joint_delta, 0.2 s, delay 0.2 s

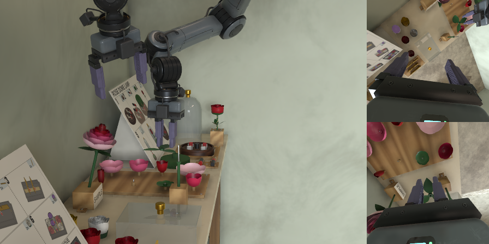R joints 23 46 -59 106 -75 -47 48, 308 -226 166, 1 0 -100, -99 13 -1, 26. L joints 75 47 -88 127 -70 -9 -60, 351 106 382, 0 -32 -95, -72 -66 23, 94. Torso joints 685. Base. Camera 65 1270 565, 12 -97 -22, -99 -13 0

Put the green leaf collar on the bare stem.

R613522344639436518669495 L499500499499500499499500
